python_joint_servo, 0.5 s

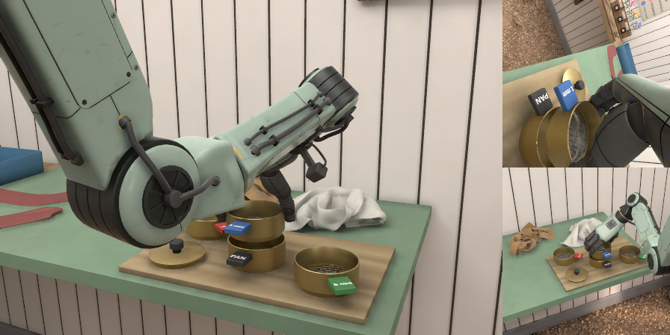R joints 16 16 89 45 -100 -120, 606 -8 104, 46 11 -88, -25 97 0, 98, tips 20 -1 150, 27 116 150, 5 115 150, -16 112 145. Torso joints 748. Camera -139 -342 397, 88 40 -25, 41 -91 -2
arm.servo_j([0.283, 0.277, 1.562, 0.791, -1.738, -2.095])
arm.gripper.move(0.098)
arm.move_thumb(0.020, -0.001, 0.150)
arm.move_index(0.027, 0.116, 0.150)
arm.move_middle(0.005, 0.115, 0.150)
arm.move_ring(-0.016, 0.112, 0.145)
torso.move(0.748)

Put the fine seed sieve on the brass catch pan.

arm.servo_j([0.285, 0.282, 1.536, 0.792, -1.729, -2.117])
arm.gripper.move(0.083)
arm.move_thumb(0.020, 0.014, 0.151)
arm.move_index(0.027, 0.105, 0.151)
arm.move_middle(0.005, 0.110, 0.150)
